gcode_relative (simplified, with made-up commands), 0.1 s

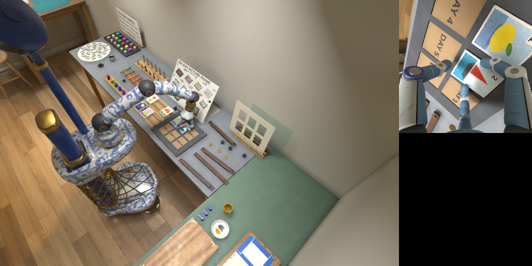R 519 -123 861, -42 -5 -91, 90 12 -42, 58, tips 0 -35 145, 35 18 146, -33 17 146. Base. Camera 48 -1035 2186, 33 49 -81, 83 -56 0

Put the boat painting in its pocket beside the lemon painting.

G91 G1 X0.0 Y0.0 Z0.0 A0.0 B0.0 C0.0 S71.5
M100 (thumb) 0.0 -3.1 0.1
M100 (index) 2.9 1.7 0.0
M100 (middle) -3.1 2.2 0.0
